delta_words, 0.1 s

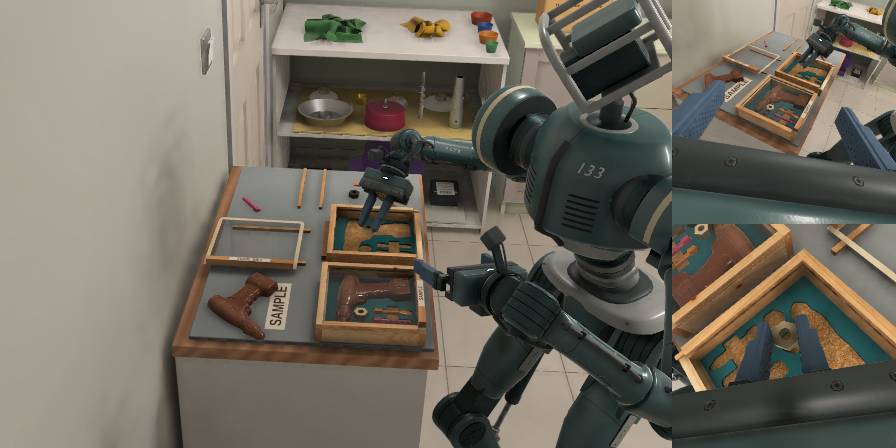R 103 950 1601, -40 67 -63, -85 0 53, 24. L 207 714 1085, -36 25 90, 93 10 35, 110. Base. Camera 1032, 2 51 86, 100 -3 0

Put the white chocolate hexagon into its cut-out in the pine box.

R left 2 down 21 near 2 tipaway 0 close 3
